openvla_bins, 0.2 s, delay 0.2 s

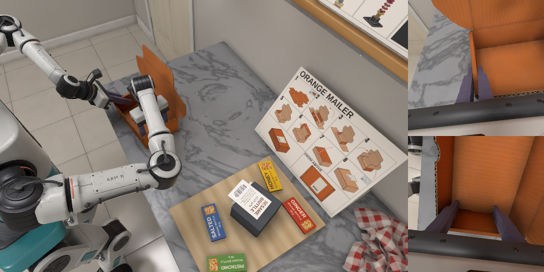R -186 -4 1070, 3 60 80, 79 -51 35, 80. L -321 -148 1140, 54 7 84, 62 64 -45, 9. Base. Camera 1694, 0 -57 -82

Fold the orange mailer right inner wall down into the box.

128 123 128 134 136 123 160 128 128 128 128 128 128 1 128 128 128
